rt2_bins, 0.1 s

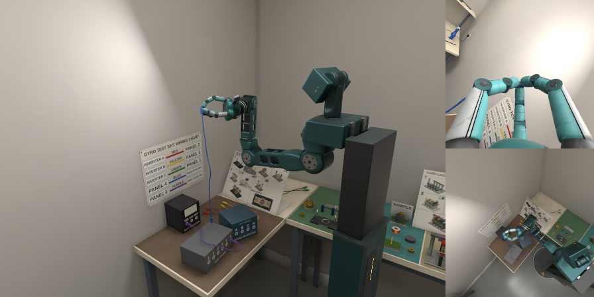R 471 250 661, 41 90 11, 84 -43 35, 8, tips 0 -10 148, 10 6 149, -13 8 151. Base. Camera -456 961 867, 72 -62 -31, -67 -75 -4

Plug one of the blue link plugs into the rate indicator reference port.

0 128 128 128 128 128 128 255 128 128 128 128 128 128 128 128 128 128 128 128
